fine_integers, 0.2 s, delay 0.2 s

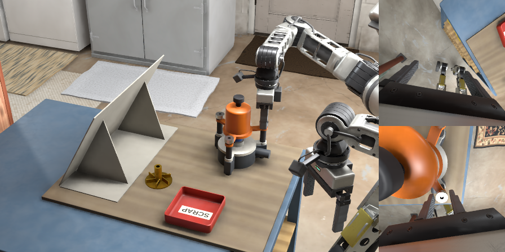R 334 -285 140, 0 0 -100, -47 -88 0, 36. L 434 213 233, 0 0 -100, 0 -100 0, 110. Base. Camera 949 947 963, -25 -81 -52, -95 30 -1
33434,-28478,14018,30492,-7560,-27,3595,43362,21251,23323,31412,12,13,11000,0,0,0

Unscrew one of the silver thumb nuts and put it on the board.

33433,-28481,14018,24711,-19430,-25,3595,43364,21254,23312,31412,13,10,11000,-34,1,0
